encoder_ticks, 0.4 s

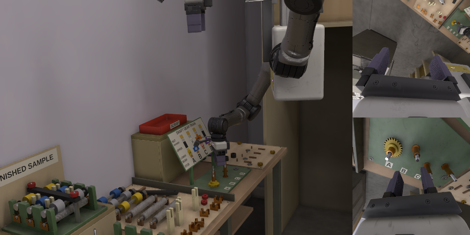R joints 24 30 -67 112 33 -93 50, 327 -98 105, 0 1 -100, 32 -95 0, 42. L joints 12 125 12 104 130 -103 18, 327 461 729, 0 0 -100, 0 -100 0, 94. Torso joints 498. Base. Camera 173 1678 756, 18 -95 -23, -98 -17 -7
2321,2387,1287,3327,2429,987,2613,42,2188,3469,2181,3229,3533,875,2258,94,498,0,0,2048

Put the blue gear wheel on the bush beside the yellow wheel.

2261,2575,1295,3444,2445,1064,2533,42,2188,3469,2181,3229,3532,875,2258,94,498,0,0,2048
